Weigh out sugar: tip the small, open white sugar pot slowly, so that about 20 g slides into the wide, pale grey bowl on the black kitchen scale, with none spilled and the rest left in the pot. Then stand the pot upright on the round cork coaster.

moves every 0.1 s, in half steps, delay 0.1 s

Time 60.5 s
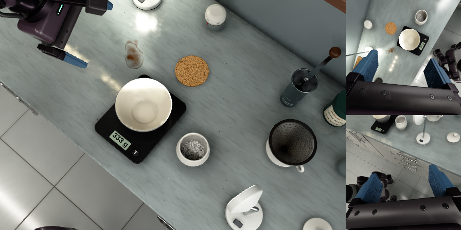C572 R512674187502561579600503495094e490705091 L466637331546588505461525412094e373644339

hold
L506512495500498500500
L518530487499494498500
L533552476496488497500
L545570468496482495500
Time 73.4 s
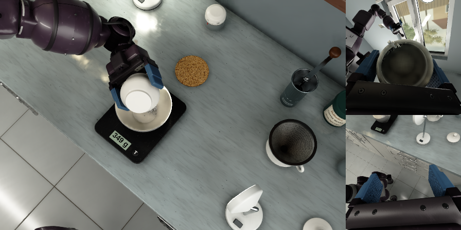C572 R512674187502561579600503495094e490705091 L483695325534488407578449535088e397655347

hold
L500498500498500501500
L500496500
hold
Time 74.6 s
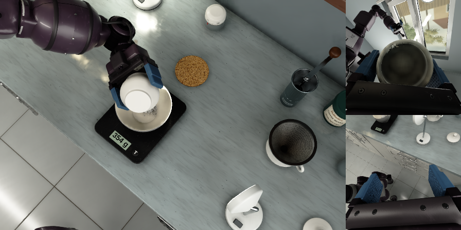C572 R512674187502561579600503495094e490705091 L483695326533490406577446533088e397655347

L504512503535508479500
L504512505535508481500
L505510506535508481500
L508508512534508482500
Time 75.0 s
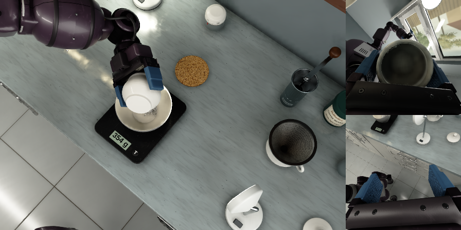C572 R512674187502561579600503495094e490705091 L483698326527509404570430513088e397654347

L511506515533510480500
L515506517533510480500
L517508518535508481500
L520508524535508481500
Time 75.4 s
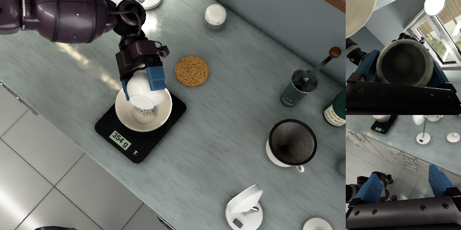C572 R512674187502561579600503495094e490705091 L486699329524528407560420492088e398655347

L522506527535508481500
L523506531533508480500
L526506532533508480500
L529510535534508482500
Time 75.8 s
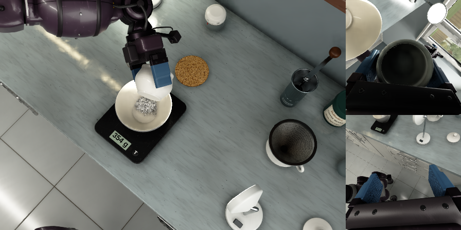C572 R512674187502561579600503495094e490705091 L490701335524546414548418469088e400656348

L530510537535508481500
L531512538535508481500
L532512540533510480500
L535514541533508480500
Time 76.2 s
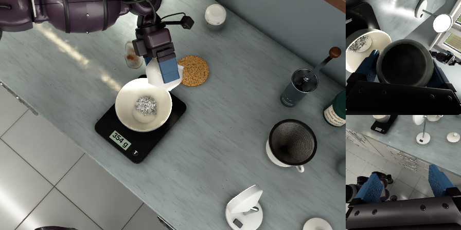C572 R512674187502561579600503495094e490705091 L496703342526562426534423447088e404658348

L535518541534508482500
L534520539535508481500
L531520538535508481500
L531524538535508479500
